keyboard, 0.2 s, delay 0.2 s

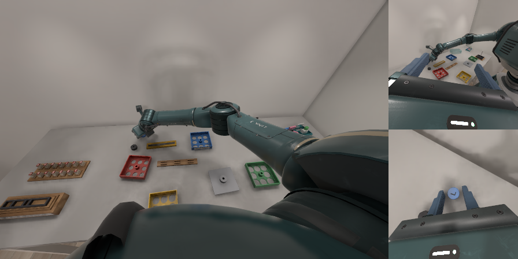R -272 513 488, -45 80 39, 65 0 76, 42. L -422 203 40, 72 7 69, 69 7 -72, 110. Base. Head -25 45. Camera 534, 0 71 71, 100 0 0

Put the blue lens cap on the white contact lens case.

R> x21
